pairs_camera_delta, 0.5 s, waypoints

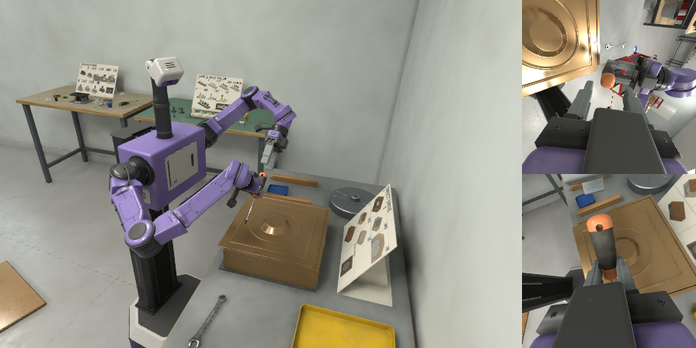R -16 68 1248, 29 33 90, 89 24 -38, 28. L 25 -38 1277, -34 91 -23, -30 -33 -89, 55. Base. Camera 941, 3 -88 -47

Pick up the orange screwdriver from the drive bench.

R: position x=+0 y=-2 z=+0 rotation rx=+0.4 ry=-0.2 rz=-0.4 grip=-10 | L: position x=-5 y=+9 z=-2 | base forward=+0 left=+0 turn_left=+0.0
